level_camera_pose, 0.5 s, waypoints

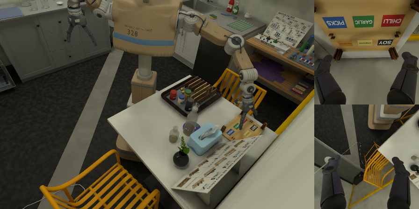R -368 541 967, 0 100 0, 99 0 -17, 126, tips 0 -74 146, 0 74 147. L 625 902 758, 28 90 -33, 75 1 66, 126, tips 0 91 135, 0 -90 136. Base. Camera 1947, 5 72 69, 100 -6 0
R408635492500600500599500483126t500500500i500500500 L656726440528590467575501566126t500500500i500500500 B500500500

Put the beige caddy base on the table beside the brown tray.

L655735439t500499500
